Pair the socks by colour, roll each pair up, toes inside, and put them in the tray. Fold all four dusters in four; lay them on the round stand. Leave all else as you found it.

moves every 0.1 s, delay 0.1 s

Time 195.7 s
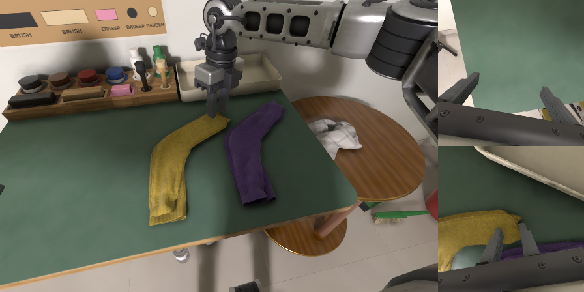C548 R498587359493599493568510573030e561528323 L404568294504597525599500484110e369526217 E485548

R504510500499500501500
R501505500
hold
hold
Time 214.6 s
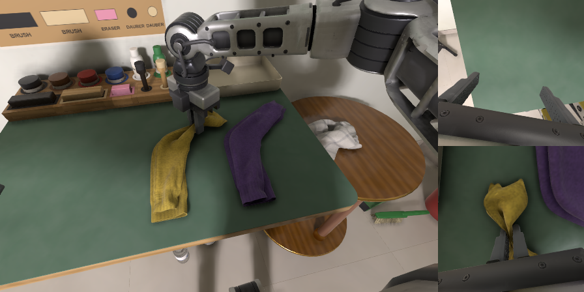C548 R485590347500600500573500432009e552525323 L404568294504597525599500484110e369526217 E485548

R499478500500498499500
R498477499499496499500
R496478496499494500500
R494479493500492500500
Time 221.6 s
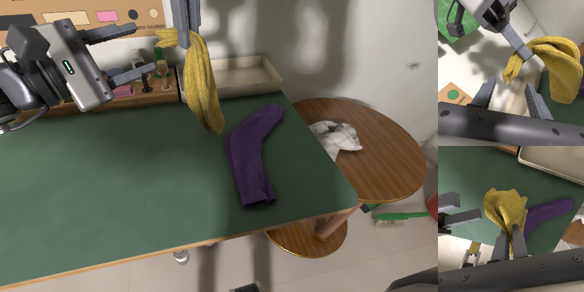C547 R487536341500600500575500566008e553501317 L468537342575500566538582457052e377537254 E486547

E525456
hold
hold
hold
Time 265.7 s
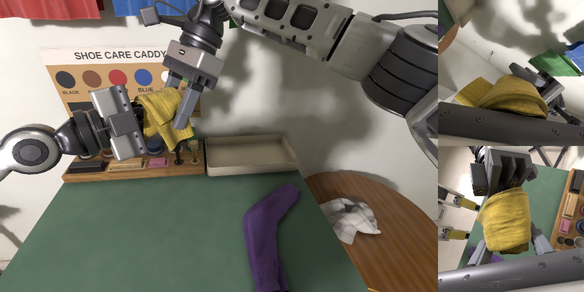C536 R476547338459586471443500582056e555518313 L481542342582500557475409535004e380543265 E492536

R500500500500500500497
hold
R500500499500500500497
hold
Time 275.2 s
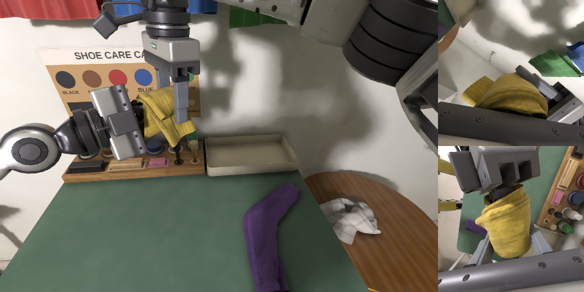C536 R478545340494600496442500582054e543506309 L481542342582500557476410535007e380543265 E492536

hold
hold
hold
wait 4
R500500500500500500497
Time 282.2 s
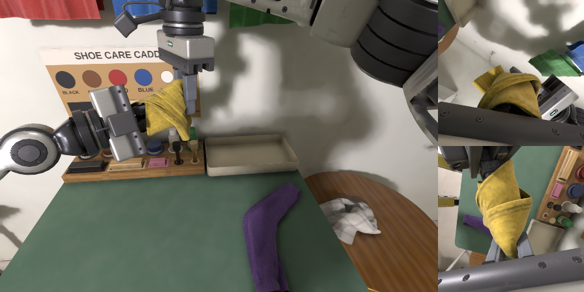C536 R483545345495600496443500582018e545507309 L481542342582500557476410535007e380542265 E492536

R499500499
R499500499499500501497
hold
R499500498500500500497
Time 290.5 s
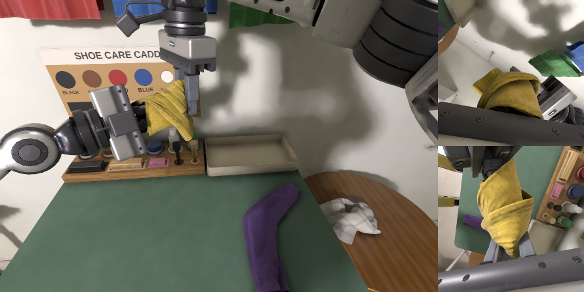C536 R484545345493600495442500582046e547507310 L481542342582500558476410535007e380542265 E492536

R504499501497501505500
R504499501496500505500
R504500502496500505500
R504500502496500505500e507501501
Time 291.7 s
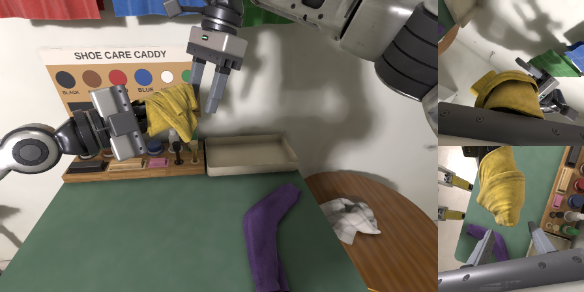C536 R490545348472594480443500582060e556512311 L481542342582500558476410535007e380542265 E492536

hold
hold
hold
hold
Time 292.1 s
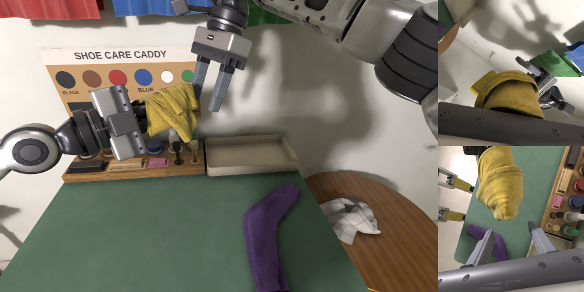C536 R491545349470593479443500582060e556513312 L481542342582500558476410535007e380542265 E492536

hold
hold
L500500500500500500497
hold
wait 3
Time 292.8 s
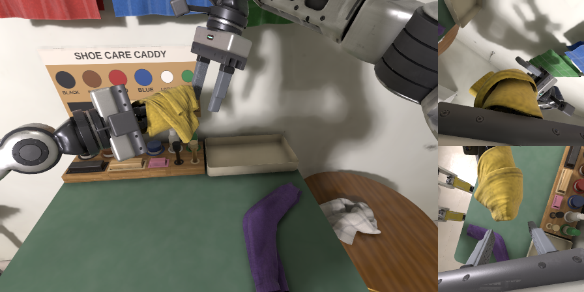C536 R491545349470593479443500582060e556513312 L481542342582500558476410535004e380542265 E492536

L500500500500500500505
hold
hold
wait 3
L500500500505500503500
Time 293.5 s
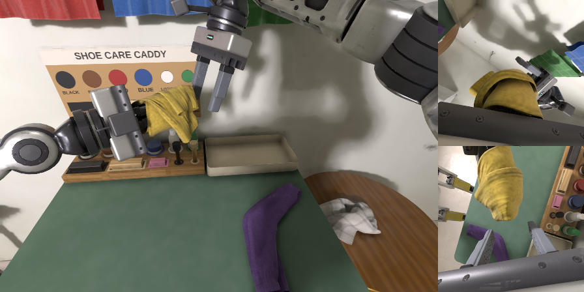C536 R491545349470593479443500582060e556513312 L481542342582500558476410535004e380542265 E492536

L500500500510500507500
L500500500515500511500e501492501
L500500500519500514500e499488500
L500499500521500515500
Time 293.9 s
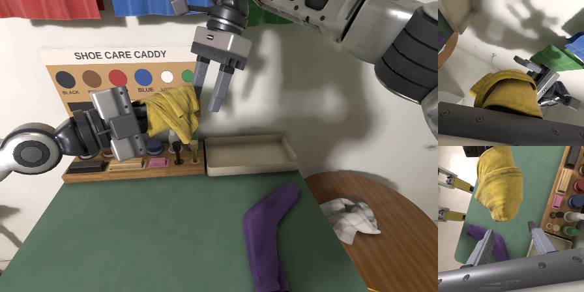C536 R491545349470593479443500582060e556513312 L481542342582500558484404522004e380541265 E492536

L500500500521500515500
L500500500522500515500
L500500500521500515500
L500500500521500515500
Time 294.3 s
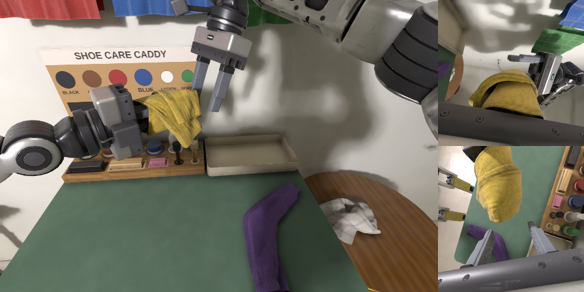C536 R491545349470593479443500582060e556513312 L481542342582500558507401490004e380540265 E492536

L500500500521500515500
L500500500521500515500
L500500500521500516500
L500500500521500516500
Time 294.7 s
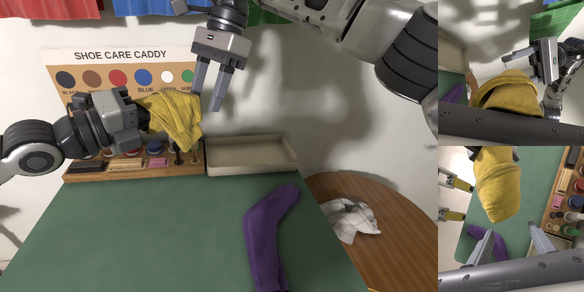C536 R491545349470593479443500582060e556513312 L481542342582500557528413460004e380540265 E492536

L500500500521500515500
L500501500521500515500
L500500500522500515500
L500499500522500515500
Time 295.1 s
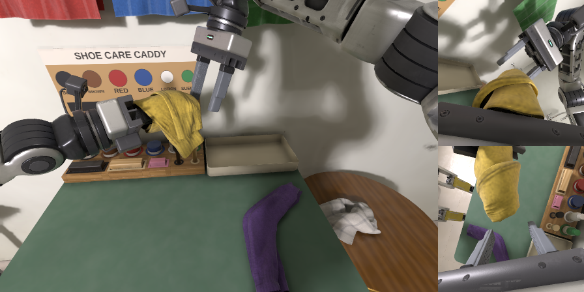C536 R491545349470593479443500582060e556513312 L481542342582500557546439435004e380541265 E492536

L500500500521500515500
L500500500521500515500
L500500500520500515500
L500500500517500512500
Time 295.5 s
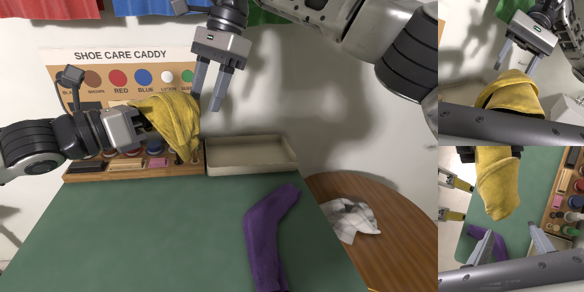C536 R491545349470593479443500582060e556513312 L481542342582500557555475421004e380541265 E492536

L500500500512500508500
L500500500506500504500
hold
hold
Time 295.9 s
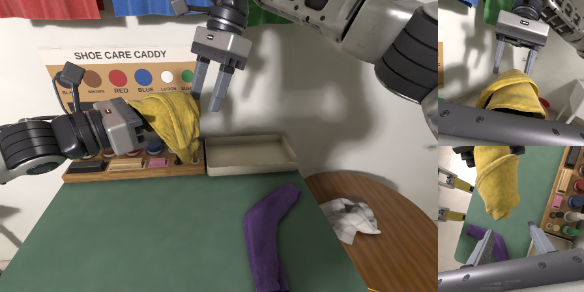C536 R491545349470593479443500582060e556513312 L481542342582500557557498418004e380541265 E492536

hold
hold
L500500500505500504500
L500500500510500507500
L500500500515500511500
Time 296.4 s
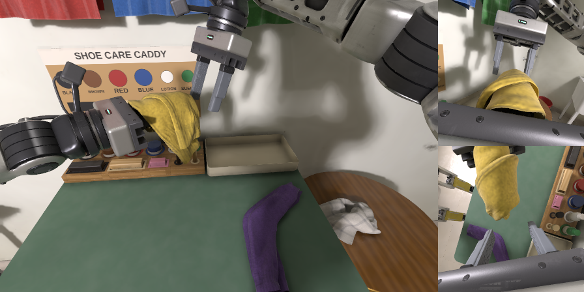C536 R491545349470593479443500582060e556513312 L481542342582500557557506418004e380541265 E492536

L500500500519500514500
L500500500521500515500
L500500500521500515500
L500500500521499515500
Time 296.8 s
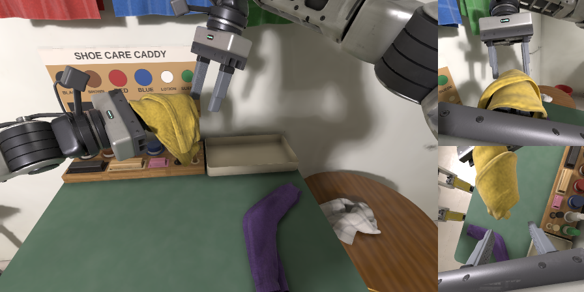C536 R491545349470593479443500582060e556513312 L481542342582500557552542426004e380541265 E492536

L500500500521499515500
L500500500521500515500
L500499500521501515500
L500500500521500515500
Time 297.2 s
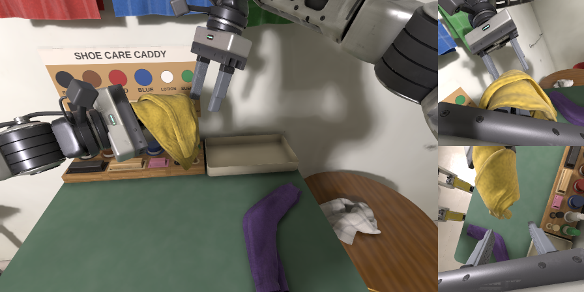C536 R491545349470593479443500582060e556513312 L481542342582500557539574445004e380541265 E492536

L500500500521500515500
L500500500521500515500
L500500500521500515500
L500500500521500515500
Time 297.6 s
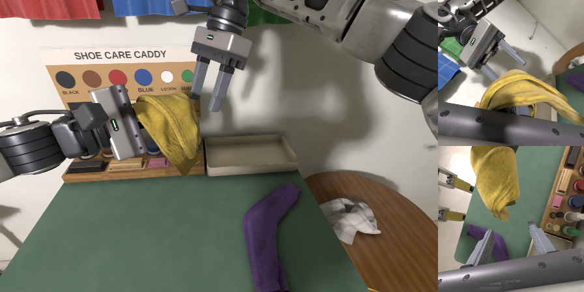C536 R491545349470593479443500582060e556513312 L481542342582500558522592469004e380541265 E492536

L500500500521500515500
L500500500521500515500
L500500500521500515500
L500500500521500515500
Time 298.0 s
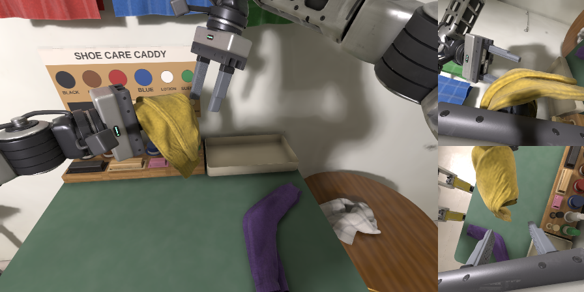C536 R491545349470593479443500582060e556513312 L481542342582500557497600504004e380541265 E492536

L500500500521500515500
L500500500521500515500
L500500500521500515500
L500500500521500515500
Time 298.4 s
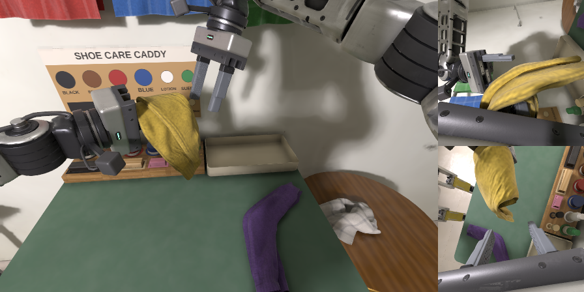C536 R491545349470593479443500582060e556513312 L481542342582500557475590535004e380541265 E492536

L500500500521500515500
L500500500521500515500
L500500500521500515500
L500500500521500515500
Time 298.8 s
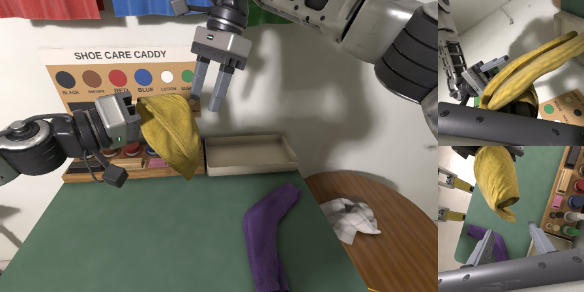C536 R491545349470593479443500582060e556513312 L481542342582500557459570558004e380541265 E492536

L500500500521500515500
L500500500521500515500
L500500500521500515500
L500500500521500515500
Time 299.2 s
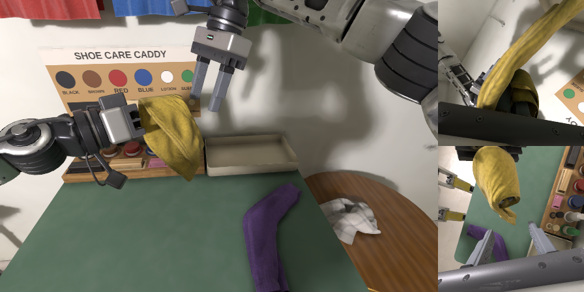C536 R491545349470593479443500582060e556513312 L481542342582500558446533577004e380542265 E492536

L500500500520500514500
L500500500517500512500
L500500500512500509500
L500499500506500504500
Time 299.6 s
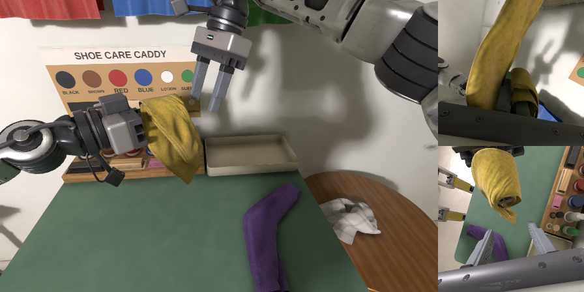C536 R491545349470593479443500582060e556513312 L481542342582500558442505582004e380542265 E492536

L500500500502500501500
hold
hold
hold
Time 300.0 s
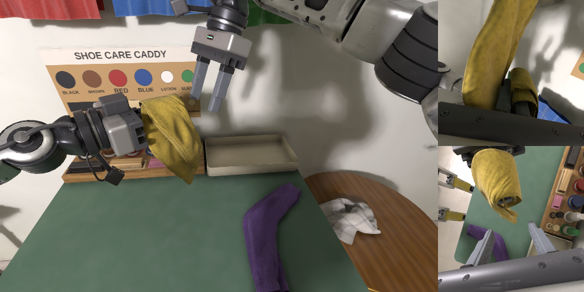C536 R491545349470593479443500582060e556513312 L481542342582500558442501582004e380542265 E492536

hold
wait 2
L500499499505500504500
L500500499510500507500
L500500500516500511500
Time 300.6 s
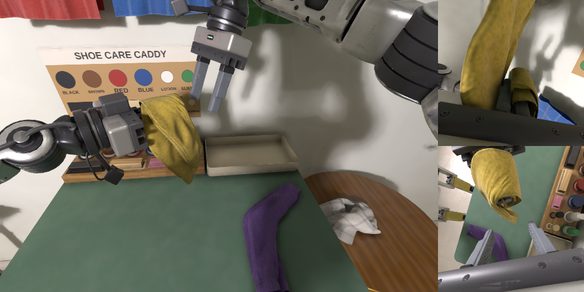C536 R491545349470593479443500582060e556513312 L481542342582500558442494582004e380542265 E492536

L500501501520500515500
L500500500522500516500
L500499500522500516500
L500500500522500516500
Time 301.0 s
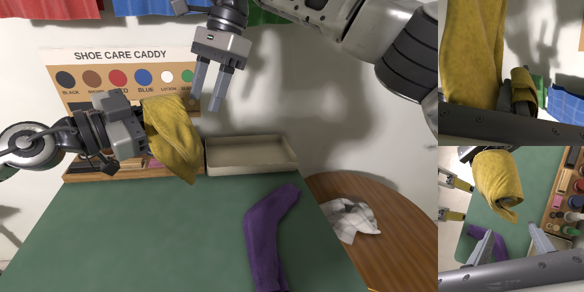C536 R491545349470593479443500582060e556513312 L481542342582500558449454573004e380542265 E492536

L500500500523500516500
L500501500523500516500
L500500500522500516500
L500500500522500516500
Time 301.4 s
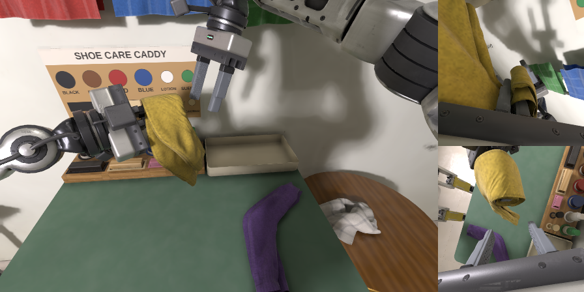C536 R491545349470593479443500582060e556513312 L481542342582500558462425554004e380542265 E492536

L500500500522500516500
L500500500522500516500
L500500500522500516500
L500499500522500516500e499488501
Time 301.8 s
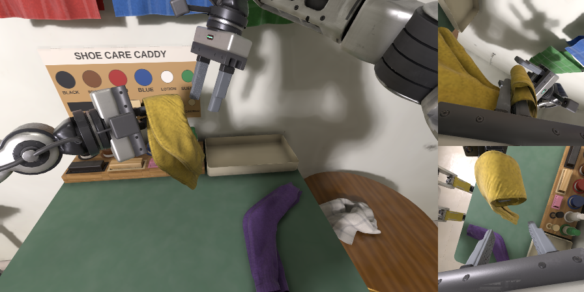C536 R491545349470593479443500582060e556513312 L481542342582500558482405525004e380542265 E492536

L500499500522500516500
L500500500522500516500e500499499
L500501500522500516500
L500500500522500516500
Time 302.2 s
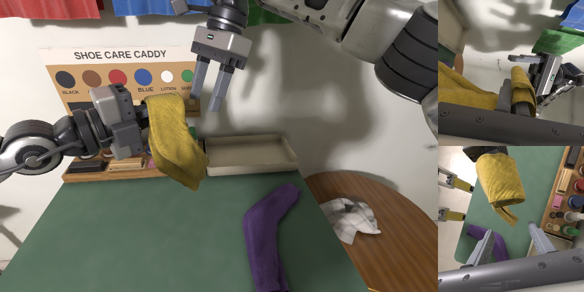C536 R491544349470593479443500582060e556513312 L481542342582500558506401492004e380539265 E492536

L500500500522500516500
L500500500522500515500
L500500500522500515500
L500500500522500516500
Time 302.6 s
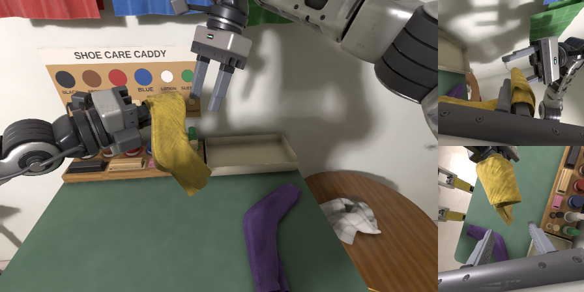C536 R491544349470593479443500582060e556513311 L481542342582500558531416456004e380541265 E492536

L500500500522500516500
L500500500522500516500
L500500500522500516500
L500500500522500516500
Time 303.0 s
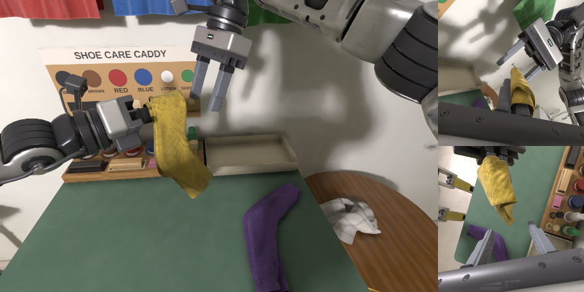C536 R491544349470593479443500582060e556513311 L481542342582500558548445432004e380541265 E492536

L500499500523500516500
L500500500523500516500
L500500500521500515500
L500500500517500512500
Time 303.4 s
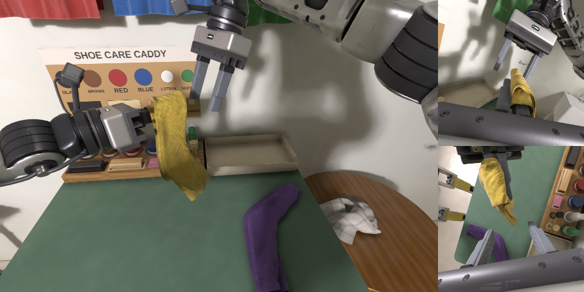C536 R491544349470593479443500582060e556513311 L481542342582500557557483419004e380541265 E492536

L500500500512500509500
L500500500507500505500
hold
hold
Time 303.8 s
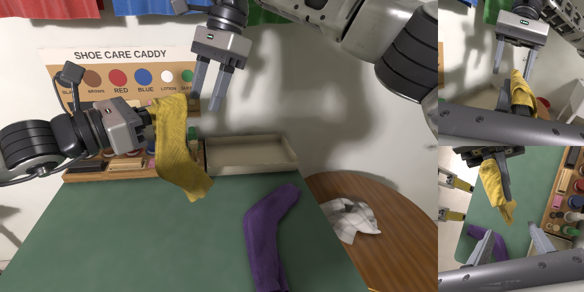C536 R491544349470593479443500582060e556513311 L481542342582500557557498418004e380541265 E492536

hold
hold
hold
hold
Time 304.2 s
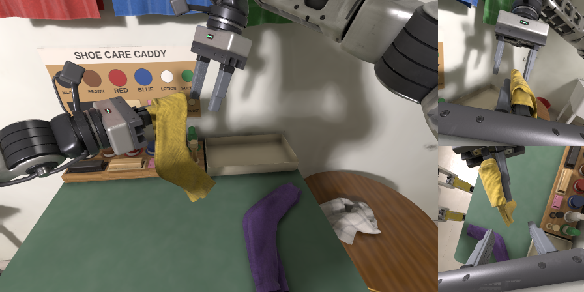C536 R491544349470593479443500582060e556513311 L481542342582500557557498418004e380541265 E492536

hold
hold
hold
hold
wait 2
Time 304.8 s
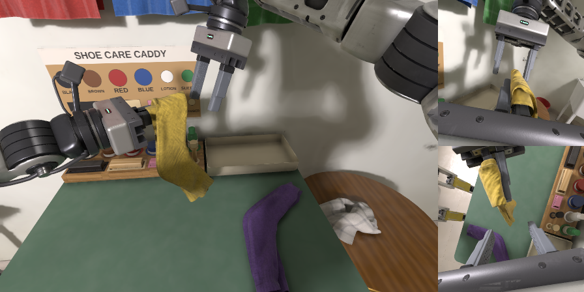C536 R491544349470593479443500582060e556513311 L481542342582500557557498418004e380541265 E492536

hold
hold
hold
R500500501501500499484
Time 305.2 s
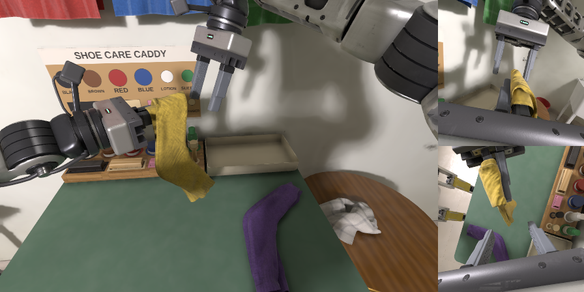C536 R491544349470593479443500582060e556513311 L481542342582500557557498418004e380541265 E492536

R500500501502500498500
R501500500503500496500
R501500499504500494500
R500500498505500493500
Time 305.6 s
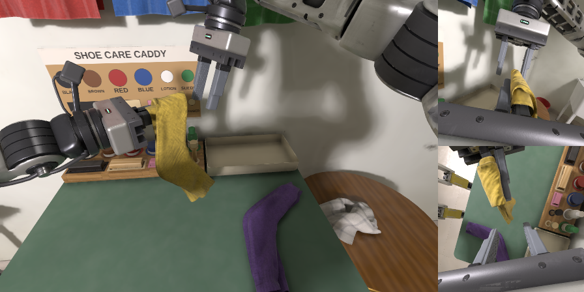C536 R491544349474595482443500582044e556512311 L481542342582500557557498418004e380541265 E492536

R499500498505500493500
R498500498505499493500
R497501497505499493500
R496500495505500493500
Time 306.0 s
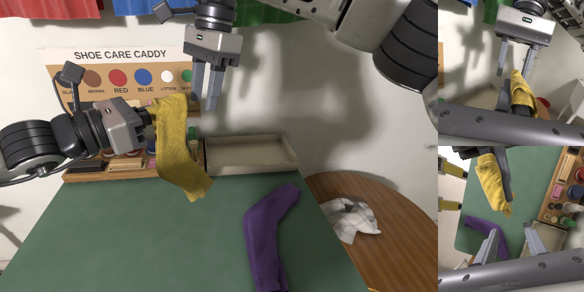C536 R490545348486598490442500582044e553508310 L481542342582500557557498418004e380541265 E492536

R497500495506500493500
R496500495505500493500
R495500495505500493500
R492500493504500495500
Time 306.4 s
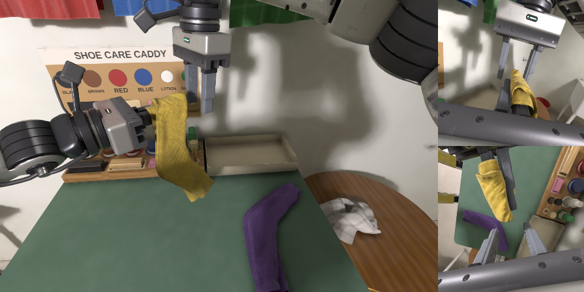C536 R488544346497600498442500582044e549505309 L481542342582500557557498418004e380541265 E492536

R490500492502500497500
R490500493501500498500
R492500494
R496500496
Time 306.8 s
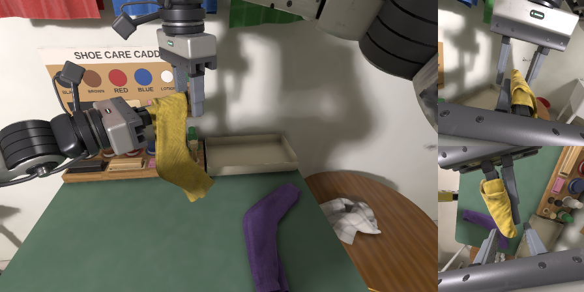C536 R485545343500600500442500582044e547504308 L481542342582500557557498418004e380541265 E492536

hold
hold
hold
R500500500500500500496
hold
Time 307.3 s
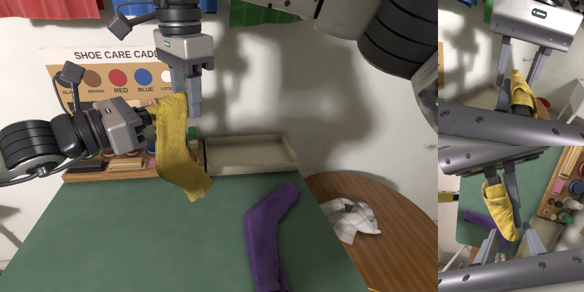C536 R484545343500600500442500582044e546504308 L481542342582500557557498418004e380541265 E492536

R500500500500500500496
R500500500500500500496
R500500500500500500496
R500500500500500500496
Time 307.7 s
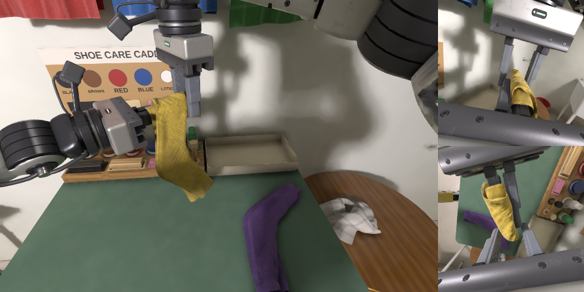C536 R484545343500600500442500582035e546504308 L481542342582500557557498418004e380541265 E492536

R500500500500500500496
R500500500500500500496
R500500500500500500496
R500500500500500500496
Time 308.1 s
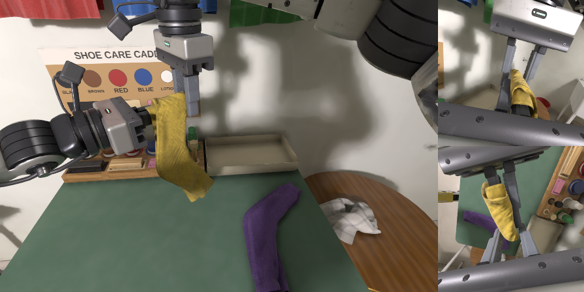C536 R484545343500600500442500582027e546504308 L481542342582500557557498418004e380541265 E492536

R500500500500500500496
R500500500500500500496
R500500500500500500496
R500500500500500500496
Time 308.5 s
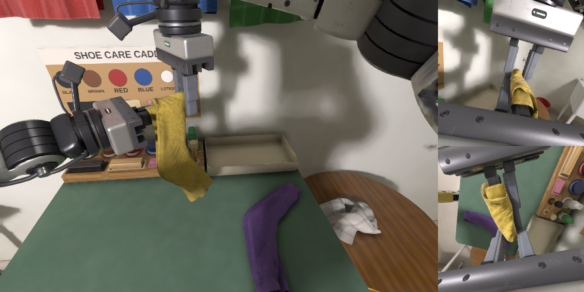C536 R484545343500600500442500582020e546504308 L481542342582500557557498418004e380541265 E492536

R500500500500500500496
R500500500500500500496
R499499500500500500496
R499499500500500500496
